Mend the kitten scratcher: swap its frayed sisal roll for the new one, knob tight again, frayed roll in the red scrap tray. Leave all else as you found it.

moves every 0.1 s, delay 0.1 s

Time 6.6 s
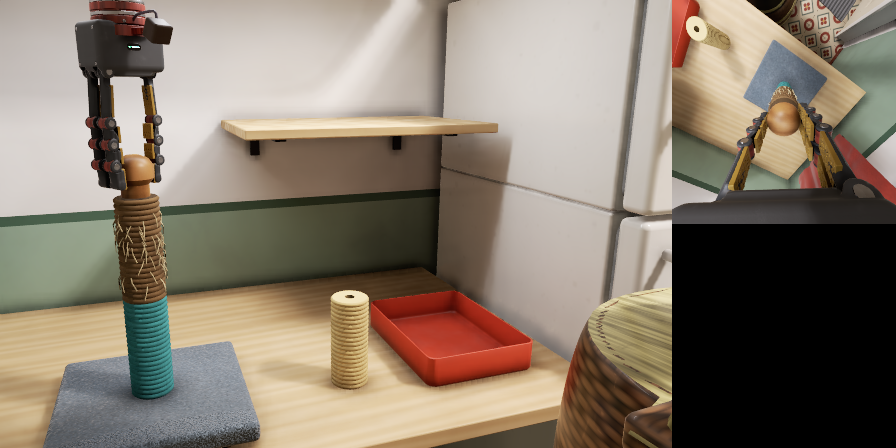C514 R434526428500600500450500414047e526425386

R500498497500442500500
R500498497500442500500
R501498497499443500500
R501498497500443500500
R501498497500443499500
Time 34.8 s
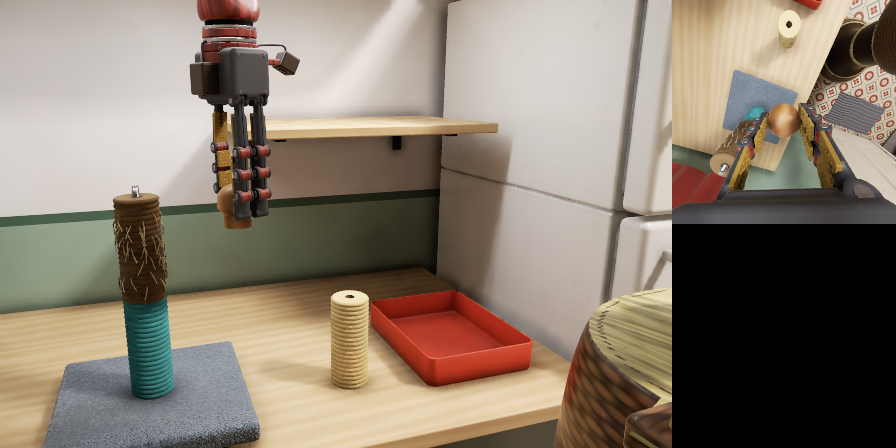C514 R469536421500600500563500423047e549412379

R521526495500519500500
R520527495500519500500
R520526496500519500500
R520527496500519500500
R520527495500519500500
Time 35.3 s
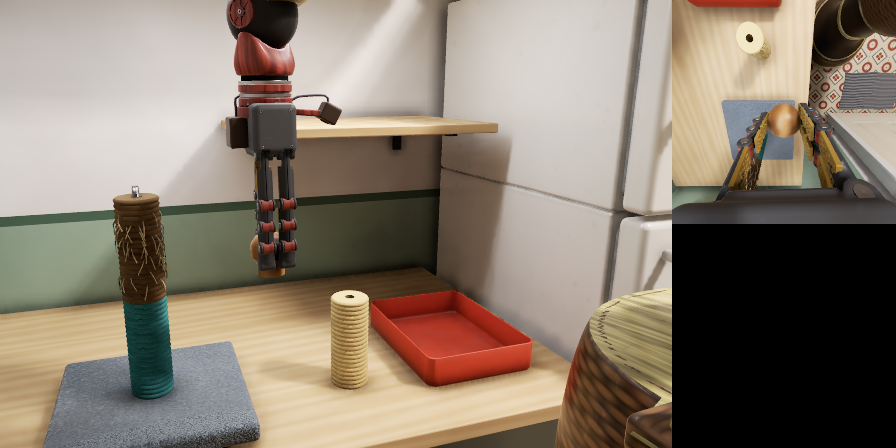C514 R479551419500600499533500406047e550414380

R520527495501519500500
R519528495501519500500
R517528496500519500500
R515530496500519500500
R513530497500518500500
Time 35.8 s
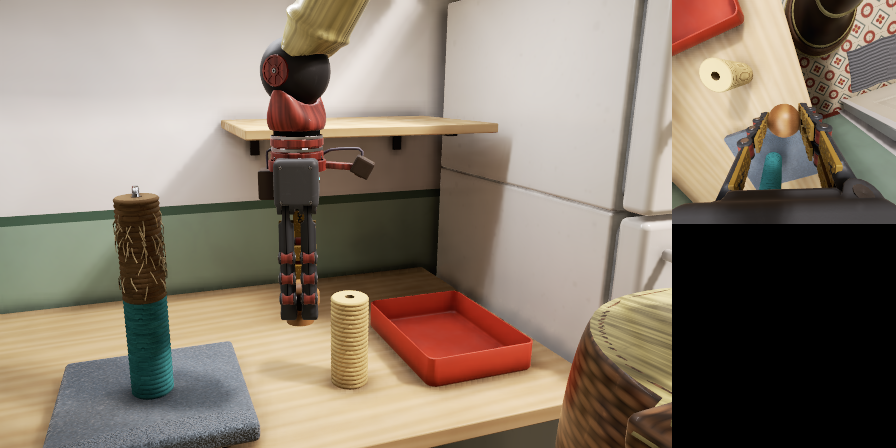C514 R488567418500600500498500400047e548418383

R512532497500518500500
R509533498500519500500
R507536498500519500500
R503537499501519501500
R502535499501517501500
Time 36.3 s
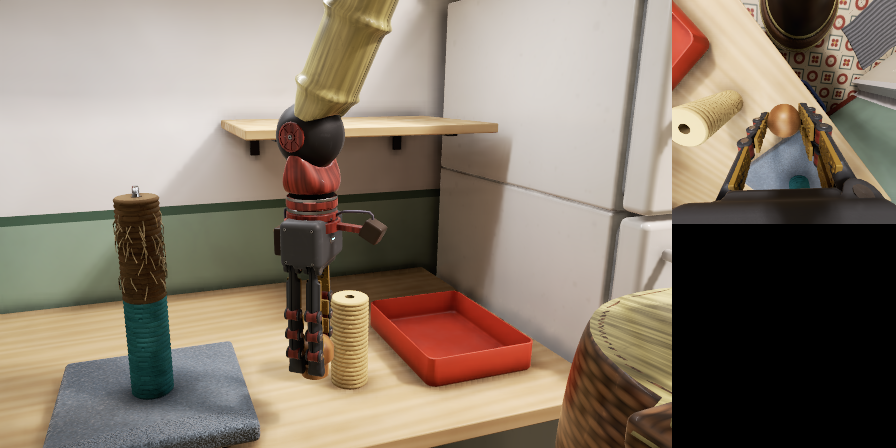C514 R492586417501600499465500407047e541426388

R501530499500514500500
R502524499500510500500
R501520500
R501515500
R502510499
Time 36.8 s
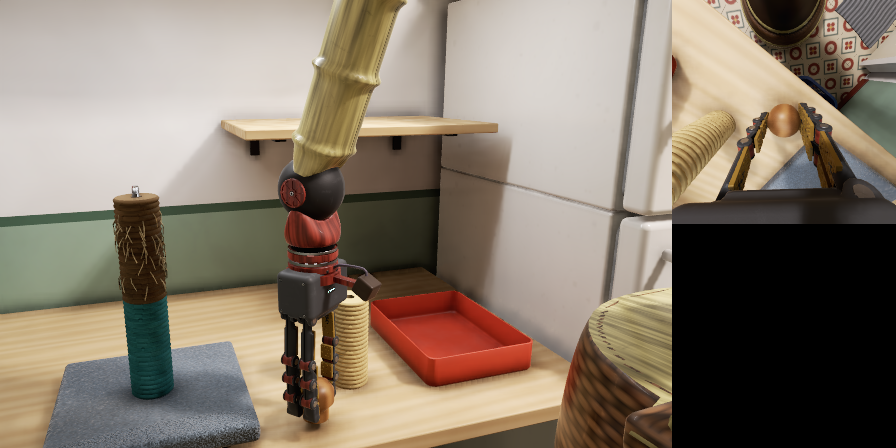C514 R492601417501600500448500415047e533437393

R501504499
hold
hold
R501498500
hold
hold
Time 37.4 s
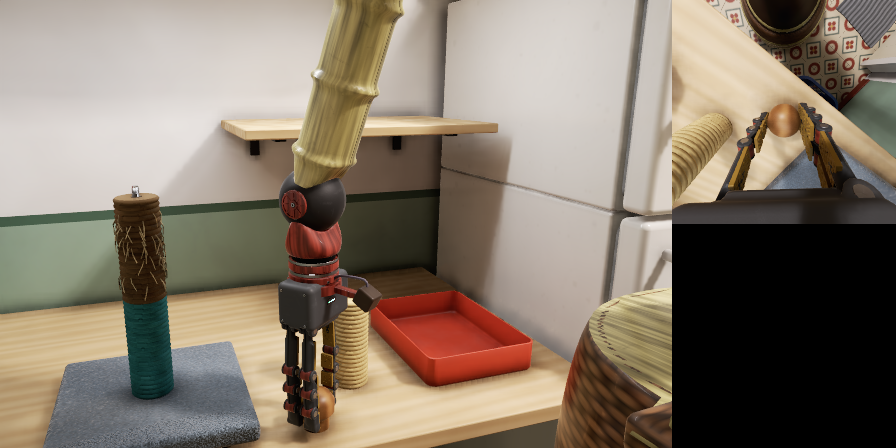C514 R492604417500600500448500415047e531440394

hold
R502500499
R502502499
R501498499
hold
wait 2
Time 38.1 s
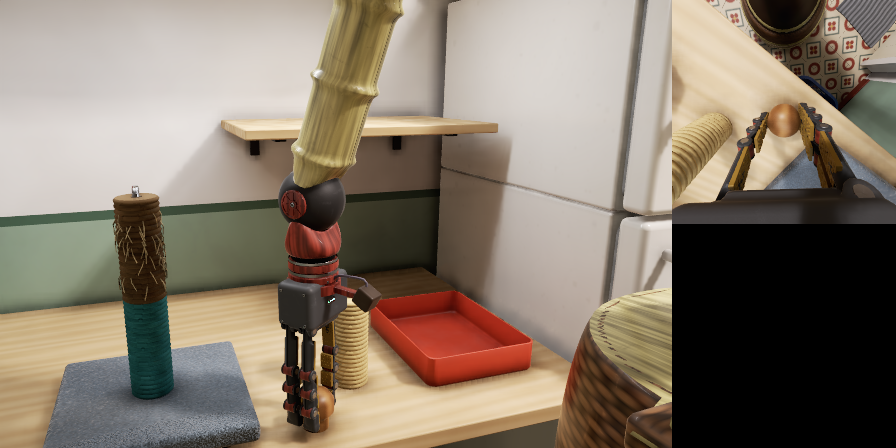C514 R492604417500600500448500415047e531440394

hold
hold
R502498500500500500515
hold
hold
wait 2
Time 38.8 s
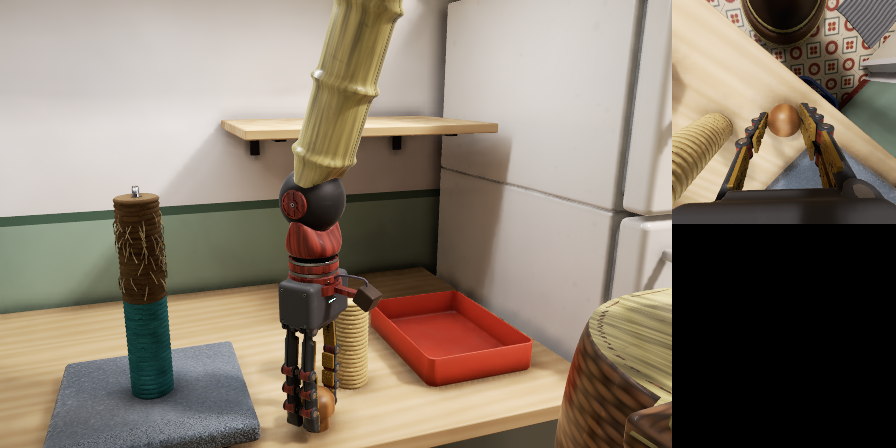C514 R492604417500600500448500415054e531440394

hold
R501497499500500501507
R501489499
R501477500500500500520
R499461500501500501500
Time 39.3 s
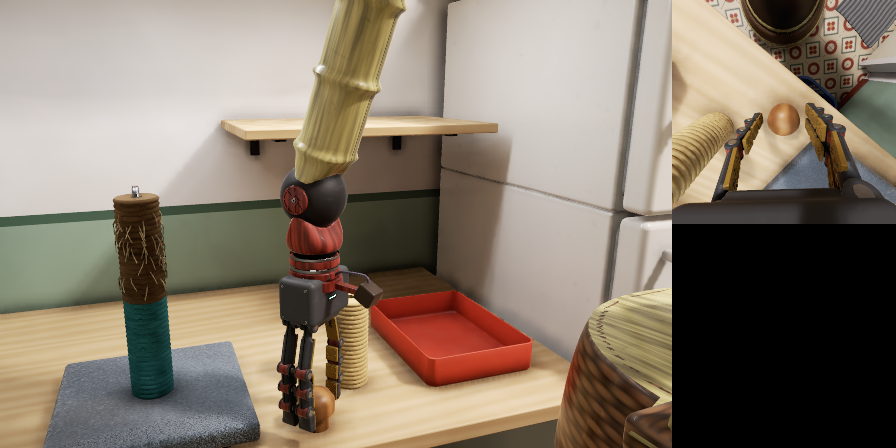C514 R492601417500600500448500415071e532438394

R497451500501500502519
R487447501503499505500
R478449502505498508505
R470452503507497511500
R466453504508497514500
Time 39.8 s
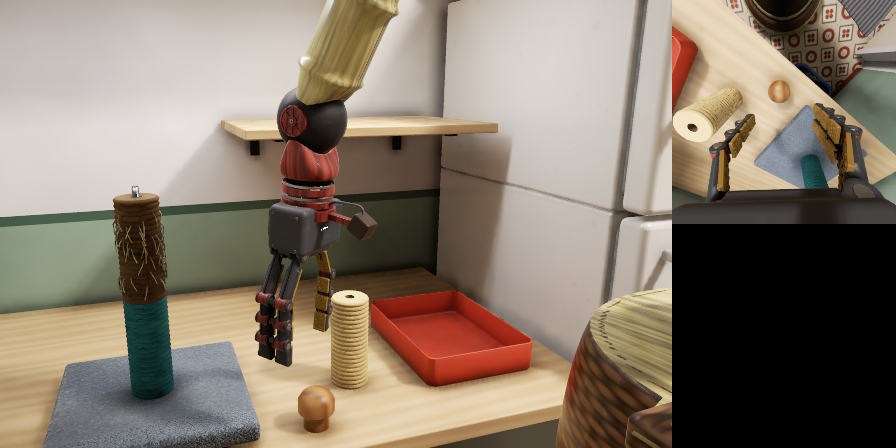C514 R486577418490599505450500414093e544423385

R464454504508497515500
R465454504508497515504
R465454504508497515500
R465453504508497515503
R465453504508497515500
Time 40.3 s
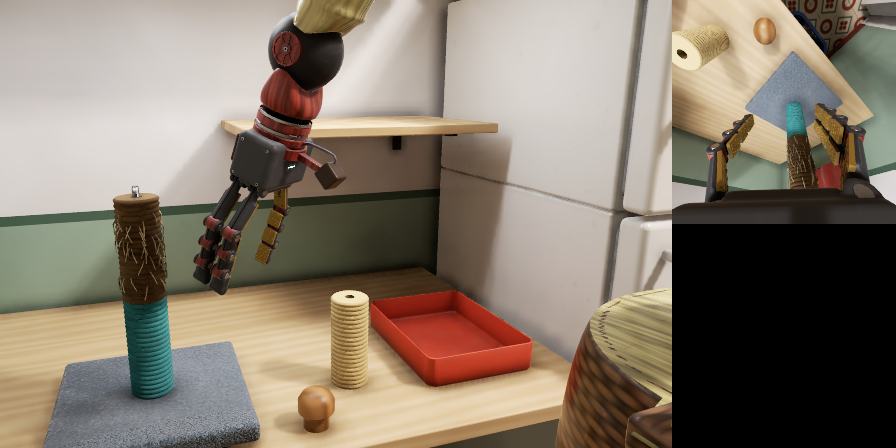C514 R467553419464592518455500411098e555414376

R466455503508497515500
R471461502507498513500
R477468502505498511500
R485478501503499508500
R492487500502499505500
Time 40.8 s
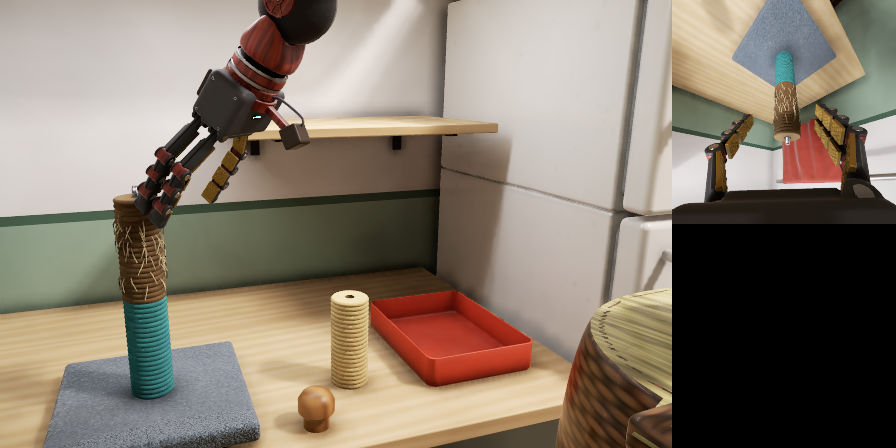C514 R451534421444579526458500409099e561410371

R497493499
hold
hold
hold
R496506502500500501490
R489514505500500501477
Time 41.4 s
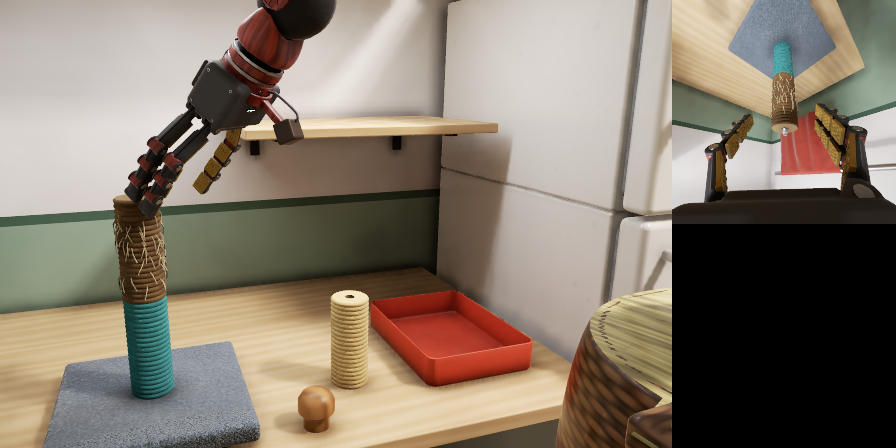C514 R449532421442577526459500409099e562409370

R480524509
R475528511501500501475
R476530511
R479526510501500502500
R484520508
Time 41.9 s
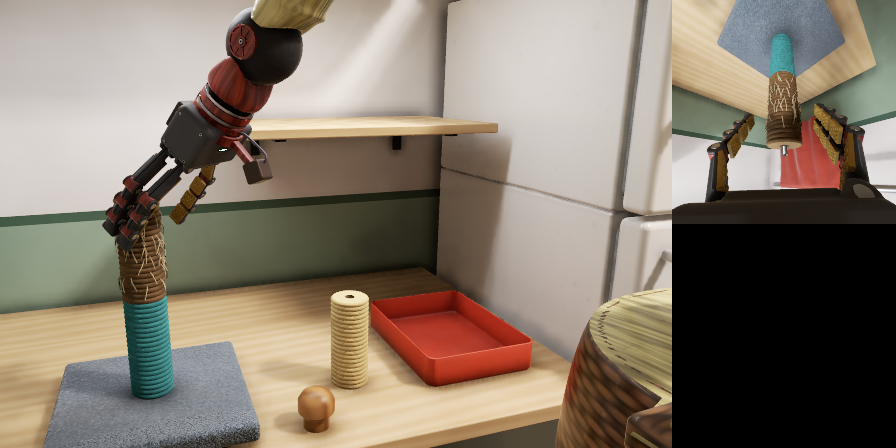C514 R438545426441576527459500409093e548418376

R489514505
R495506503
hold
R501498500
R501498499500500501467
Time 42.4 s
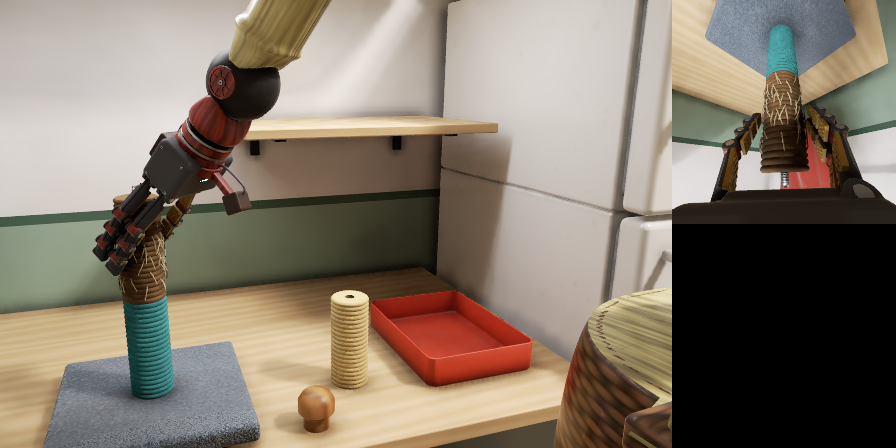C514 R432552428440575527458500409074e541424379

hold
hold
hold
hold
hold
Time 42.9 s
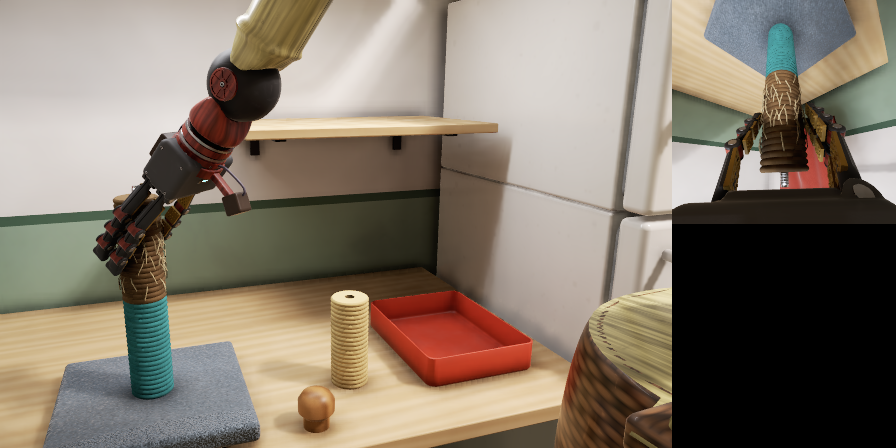C514 R432552428440575527458500409066e541424379

hold
hold
hold
hold
hold
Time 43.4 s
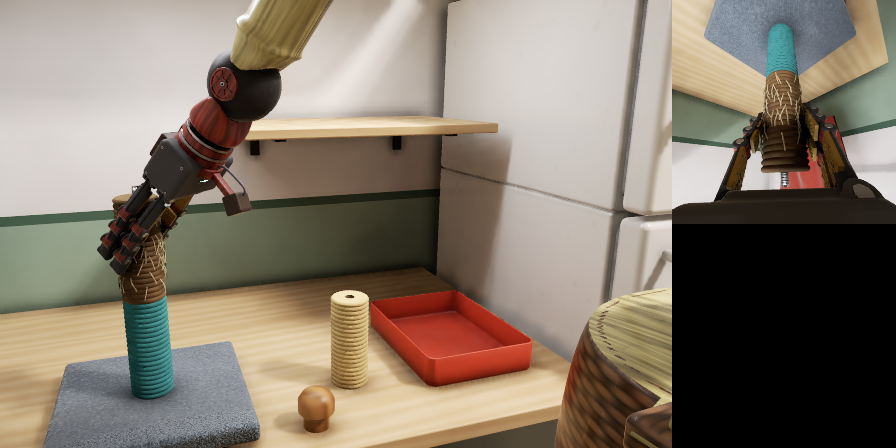C514 R432552428440575527458500409055e541424379

hold
R502489500
R502478500
R501462499
R502453499
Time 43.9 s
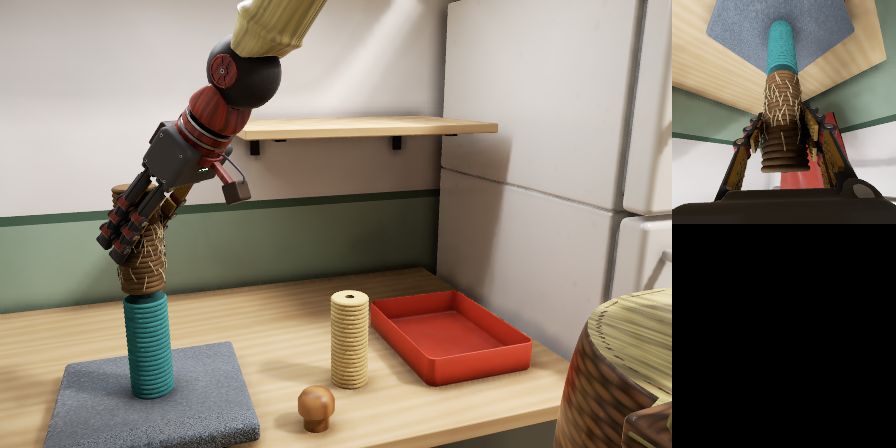C514 R432547428440575527458500409055e543422379

R501447500
R501446500
R501446500
R501448500
R501457500
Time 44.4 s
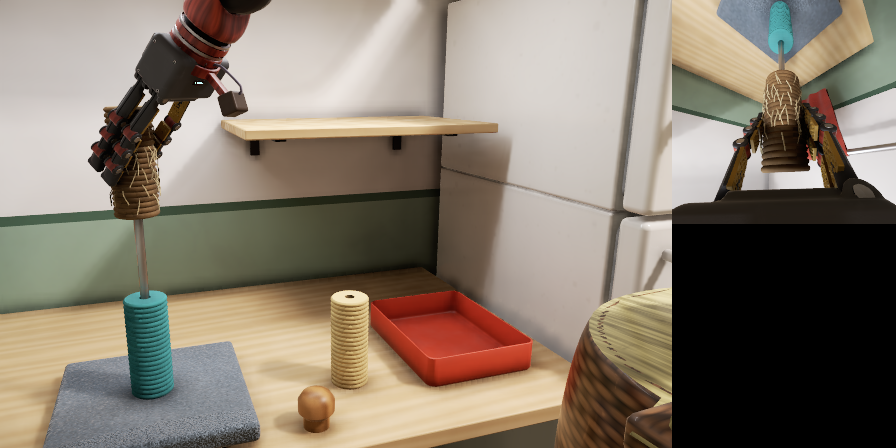C514 R433521428440575527459499409055e554412373

R501466500
R501478500
R501485500
R501492499
hold
